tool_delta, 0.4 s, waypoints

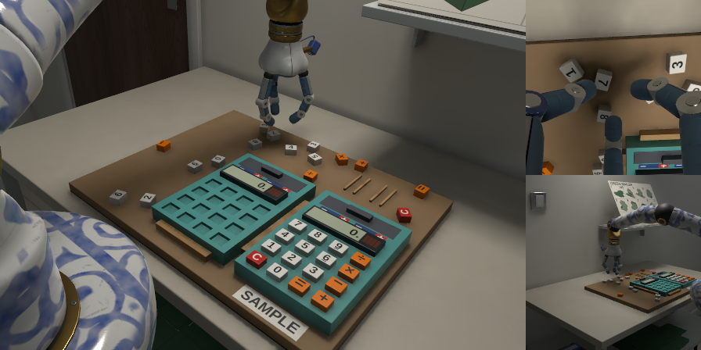R 50 374 790, 0 100 0, 30 0 -95, 37, tips 0 -27 147, 23 13 147, -23 13 147. Base. Camera 1252, 3 55 84, 100 -5 0

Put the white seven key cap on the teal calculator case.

R502495540500500512499t500500501i500500501m500500500 B500500500
